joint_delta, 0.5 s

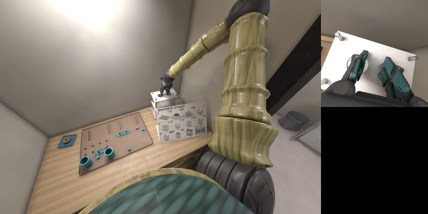R joints 142 42 -2 104 -84 -22 58, 763 -555 246, 41 -12 -91, -29 -96 0, 44. Torso joints 774. Base. Head -36 43. Camera 119 -50 828, 59 -42 -69, -58 -81 0

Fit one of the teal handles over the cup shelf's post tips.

R524506581516583420365481 B500500500 E501500
